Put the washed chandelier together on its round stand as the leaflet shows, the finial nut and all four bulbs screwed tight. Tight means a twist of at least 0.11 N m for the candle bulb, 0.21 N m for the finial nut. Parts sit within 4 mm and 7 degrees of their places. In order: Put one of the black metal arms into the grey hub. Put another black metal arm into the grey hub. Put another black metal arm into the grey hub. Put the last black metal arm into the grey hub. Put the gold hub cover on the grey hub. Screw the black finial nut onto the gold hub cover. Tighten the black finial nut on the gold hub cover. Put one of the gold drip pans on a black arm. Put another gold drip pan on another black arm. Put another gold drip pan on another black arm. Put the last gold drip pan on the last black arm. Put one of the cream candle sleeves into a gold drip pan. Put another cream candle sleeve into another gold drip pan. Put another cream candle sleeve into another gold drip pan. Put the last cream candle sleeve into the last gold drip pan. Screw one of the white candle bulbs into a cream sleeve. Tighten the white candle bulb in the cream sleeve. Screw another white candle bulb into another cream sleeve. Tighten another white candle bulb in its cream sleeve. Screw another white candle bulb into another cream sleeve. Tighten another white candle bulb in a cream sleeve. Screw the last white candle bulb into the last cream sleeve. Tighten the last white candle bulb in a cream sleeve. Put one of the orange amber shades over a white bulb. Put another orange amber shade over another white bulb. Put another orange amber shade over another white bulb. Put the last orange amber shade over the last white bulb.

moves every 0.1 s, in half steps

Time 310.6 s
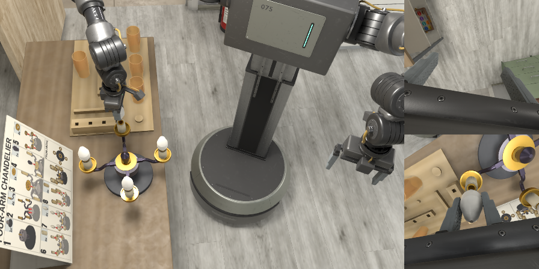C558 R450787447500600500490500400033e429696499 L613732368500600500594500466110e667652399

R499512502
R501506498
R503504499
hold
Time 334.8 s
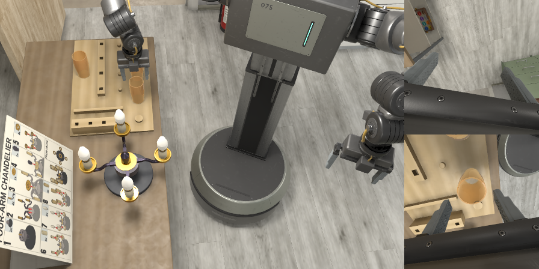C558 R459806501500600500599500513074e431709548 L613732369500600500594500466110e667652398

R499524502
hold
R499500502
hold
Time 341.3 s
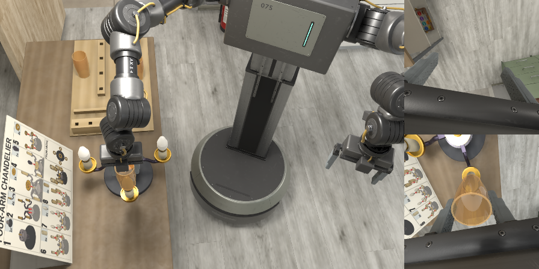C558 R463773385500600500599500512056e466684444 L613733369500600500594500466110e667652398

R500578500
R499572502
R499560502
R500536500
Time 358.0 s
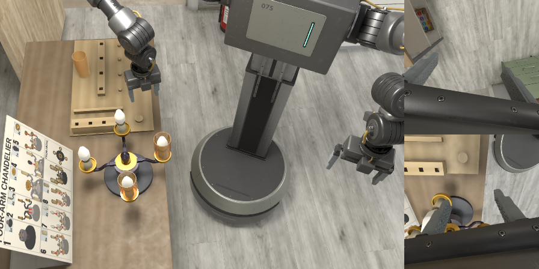C558 R469787468500600499593500536075e429692502 L614733368500600500594500466110e667652398

R439526591
R436524589
R435524585
R434524584
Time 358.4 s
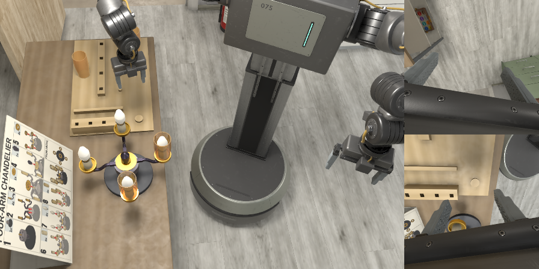C558 R455793486500600500593500536075e428703532 L613733369500600500594500466110e667652398

R432524583
R429522584e538528620 Le498500499
R425520583e539504603
R419518582e537484584
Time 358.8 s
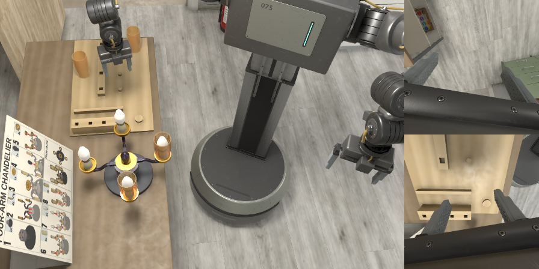C558 R441797503501600500593499536075e435709557 L613733369500600500594500466110e667652398

R415516576e533482568
R414514569
R411512565
R407512561
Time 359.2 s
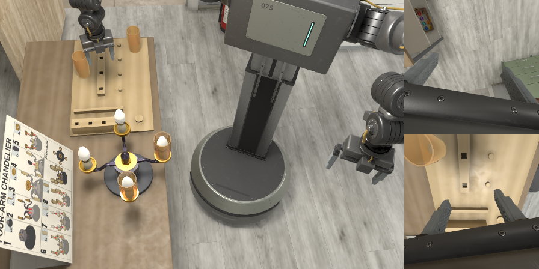C558 R423800518501600500593500536075e441706569 L613733369500600500594500466110e667652398

R407510557
R405508556e500504500
R414510549
R430518539
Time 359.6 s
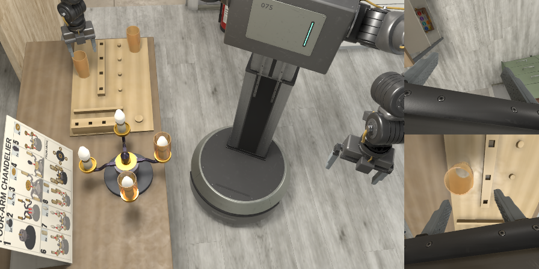C558 R405802529501600500593500536075e442706570 L613733369500600500594500466110e667652398

R453528527
R475534511
R492528503
R500514500
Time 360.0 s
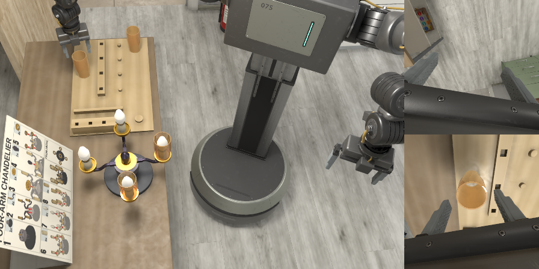C558 R400808532500600500593500536075e439706566 L613733368500600500594500466110e667652398

hold
R501500498
hold
R501514498
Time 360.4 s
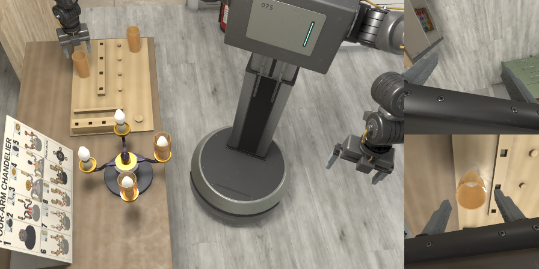C558 R400809531500600500593500536075e439706566 L613733369500600500594500466110e667652398

R501538498
R501552498
R500548500
R500530500
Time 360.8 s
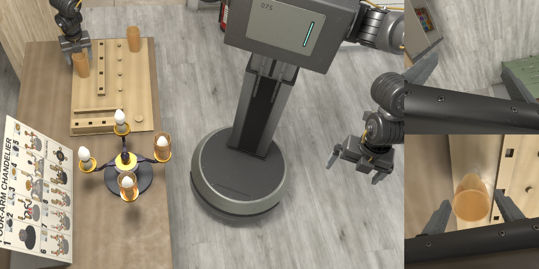C558 R400818531500600500593500536075e437708561 L613733368500600500594500466110e667652398

R502514501
R502502501
hold
R500498500500500500475
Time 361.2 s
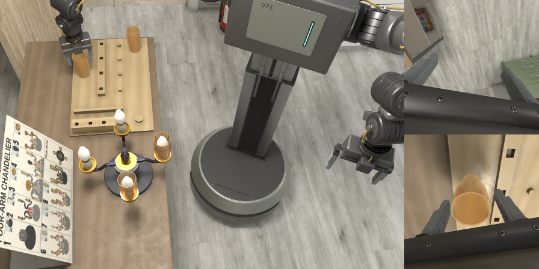C558 R400819531500600500594500535075e436708560 L613733369500600500594500466110e667652398

hold
hold
hold
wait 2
R500490500
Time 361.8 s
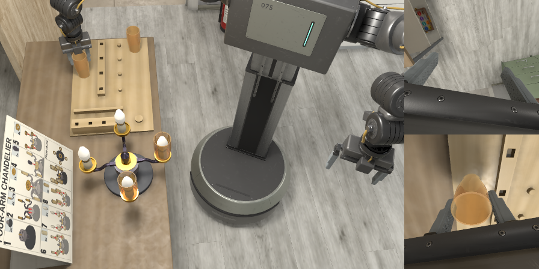C558 R400819531500600500594500535057e436708560 L613733369500600500594500466110e667652398

R500474500500500500504
R500462500e513498524
R502458501e513502525
R502466501e511498518
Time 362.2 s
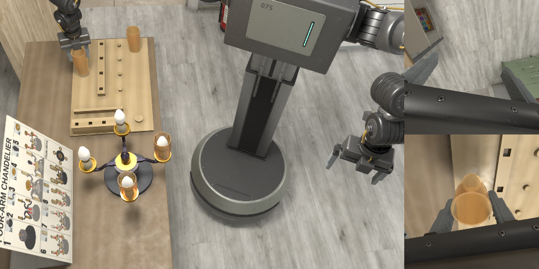C558 R400812531500600500594500535057e438707564 L613733369500600500594500466110e667652398

R502482501
hold
hold
hold
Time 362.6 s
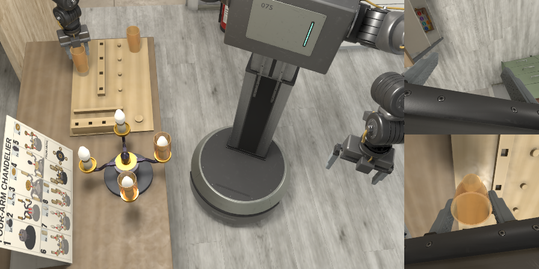C558 R400810531500600500593500535057e439707565 L613733369500600500594500466110e667652398

R500500500
hold
hold
hold
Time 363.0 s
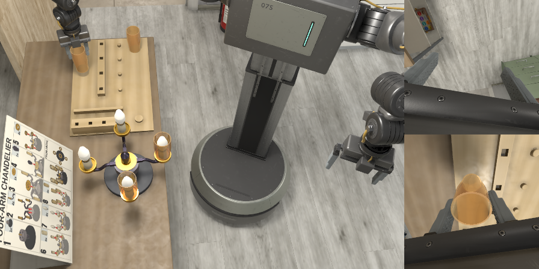C558 R400810531500600500594500535057e439707565 L613733369500600500594500466110e667652398

R506494472
R514486440
R518478412
R522474398
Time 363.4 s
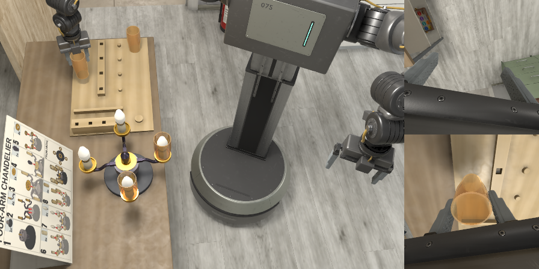C558 R403807519500600500594500535057e437707561 L613733369500600500594500466110e667652398

R523470390
R524468392
R523464394
R523460394
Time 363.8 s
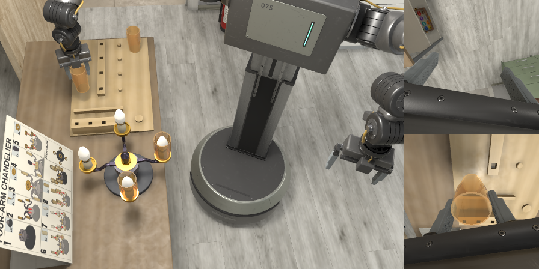C558 R407800496500600500594500535057e431707548 L613733369500600500594500466110e667652398

R522456398
R522454398
R522450398
R522448398e489482418
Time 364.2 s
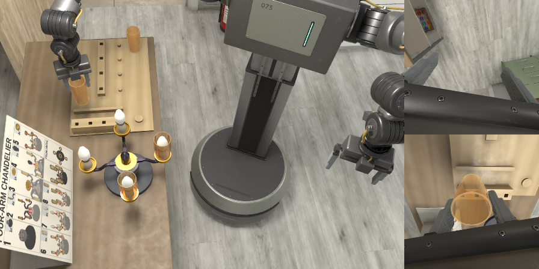C558 R412790475500600500594500535057e428706533 L613733369500600500594500466110e667652398

R522446402e493468413 Le500502500
R522444402e497458409
R521442404e503446409
R521440404e511436408
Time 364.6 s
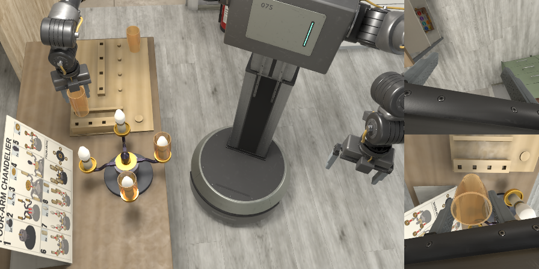C558 R416779455500600500594500535057e427698514 L613733369500600500594500466110e667652398

R520436408e518432412
R521434411e523436414
R518432412e530438415
R517430413e535442417
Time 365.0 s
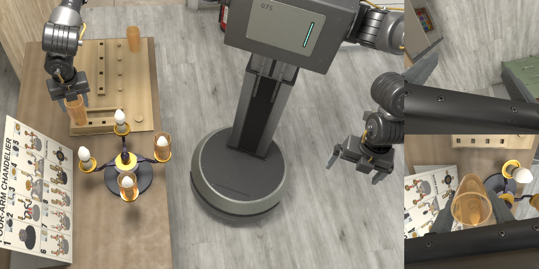C558 R420765436500600500594500535057e432684496 L613733369500600500594500466110e667652398

R519426414e541442418
R520424417e549444417
R518422416e556448414
R517430418e562458416
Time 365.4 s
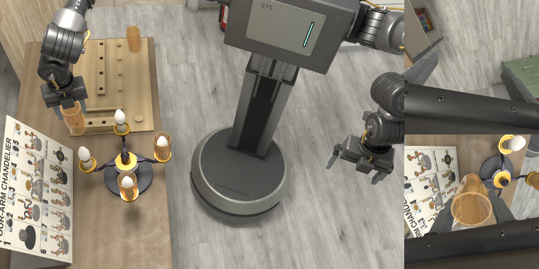C558 R424750419500600500594500535057e441673479 L613733369500600500594500466110e667652398

R515466428e552482424
R512512444e533512440
R505552469e508532467
R500572491e490538493
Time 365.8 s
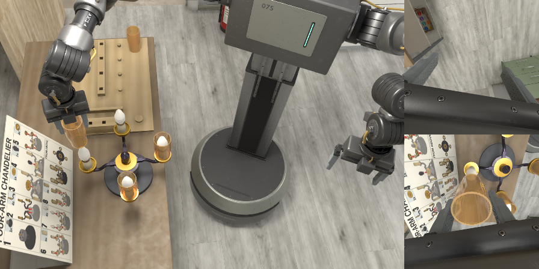C558 R426753409500600500593500536057e449673466 L614733368500600500594500466110e667652398

R497580503
R498580504
R502576501
R503576499
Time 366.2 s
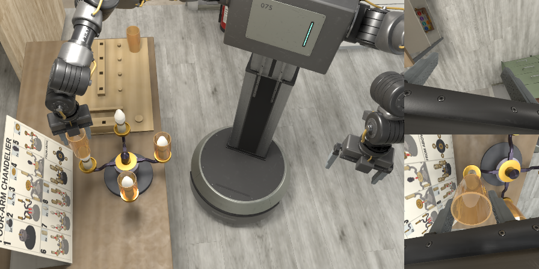C558 R426770409500600500594500535057e446682466 L613732369500600500594500466110e667652398

R503578499
R500578500
R499570502
R499556502
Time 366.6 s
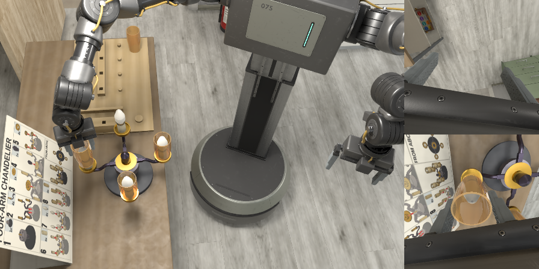C558 R426785409500600500593500536057e444692464 L613733368500600500594500466110e667652398

R500532500
R500510500
hold
hold
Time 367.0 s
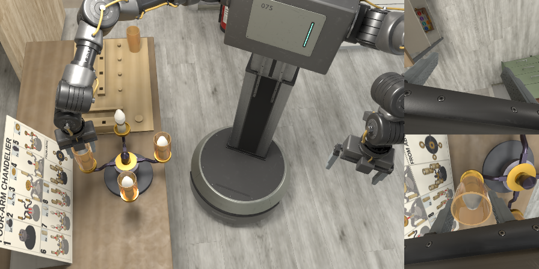C558 R426788409500600500594500535057e444695464 L613733368500600500594500466110e667652398

hold
hold
hold
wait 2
R501500503
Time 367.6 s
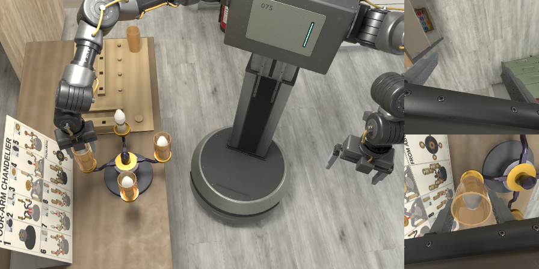C558 R426788409500600500594500535057e444695464 L613733368500600500594500466110e667652398

R501504503
R501508503
R500510500
R500508500
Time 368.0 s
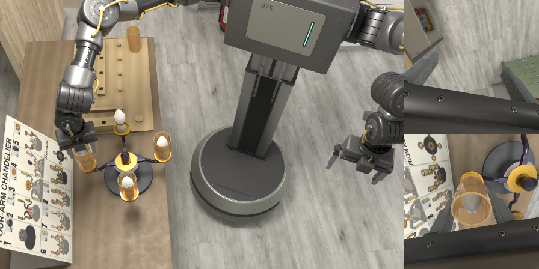C558 R426790409500600500594500535057e444696464 L613733369500600500594500466110e667652398

R500508500
R502508501
R502508501e494514504
R502506501
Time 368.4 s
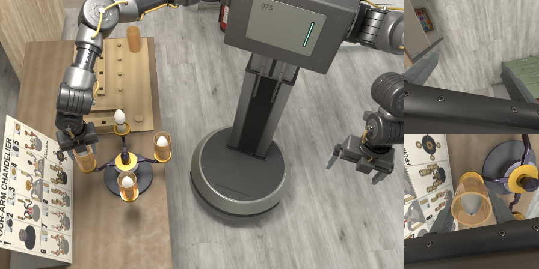C558 R426791409500600500594500535057e444698464 L613733368500600500594500466110e667652398

R499504502
hold
hold
R500500500500500500515
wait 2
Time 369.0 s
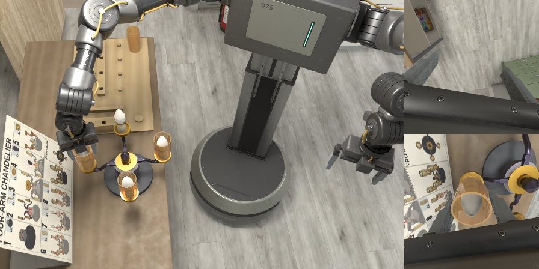C558 R426792409500600500594500535067e444698464 L613733369500600500594500466110e667652398

hold
hold
hold
R500484500
R500454500
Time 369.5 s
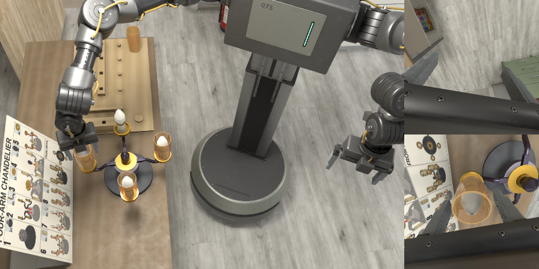C558 R426790409500600500594500535072e444698464 L613733368500600500594500466110e667652398

R498426510500500500503
R493412530
R487436558
R478484587
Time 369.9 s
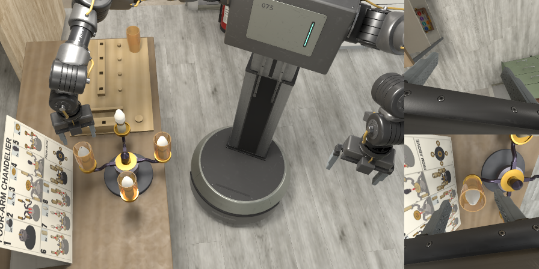C558 R424776417500600500593500536075e440689472 L614733368500600500594500466110e667652398

R472524606
R470540610
R476542608e465518598
R479540609e471516603
